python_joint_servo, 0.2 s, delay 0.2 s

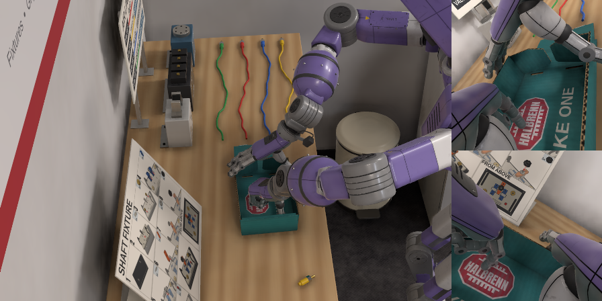R joints 111 15 -108 94 47 -57 89, 538 75 42, 0 12 -99, 98 20 2, 96, tips 17 -37 105, 27 143 97, 4 144 110, -17 145 97. L joints -49 134 40 103 67 -17 38, 523 171 19, 0 0 -100, -80 60 0, 48, tips 15 -4 123, 15 -89 124, 6 -43 75, -9 -40 66. Torso joints 456. Base. Camera 334 1500 1498, 16 -71 -68, -99 -16 -6
right.servo_j([1.943, 0.261, -1.888, 1.645, 0.812, -0.999, 1.549])
right.gripper.move(0.096)
right.move_thumb(0.017, -0.037, 0.105)
right.move_index(0.027, 0.143, 0.097)
right.move_middle(0.004, 0.144, 0.110)
right.move_ring(-0.017, 0.145, 0.097)
left.servo_j([-0.864, 2.344, 0.702, 1.803, 1.170, -0.303, 0.660])
left.gripper.move(0.048)
left.move_thumb(0.015, -0.004, 0.123)
left.move_index(0.015, -0.089, 0.124)
left.move_middle(0.006, -0.043, 0.075)
left.move_ring(-0.009, -0.040, 0.066)
torso.move(0.456)
base.move(0.000, 0.000, 0.000)

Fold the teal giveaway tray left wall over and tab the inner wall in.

right.servo_j([1.948, 0.277, -1.882, 1.697, 0.722, -0.999, 1.566])
right.move_thumb(0.015, -0.037, 0.106)
right.move_index(0.026, 0.143, 0.097)
right.move_middle(0.004, 0.144, 0.111)
left.servo_j([-0.932, 2.351, 0.725, 1.762, 1.103, -0.284, 0.698])
left.move_thumb(0.014, -0.004, 0.123)
torso.move(0.455)
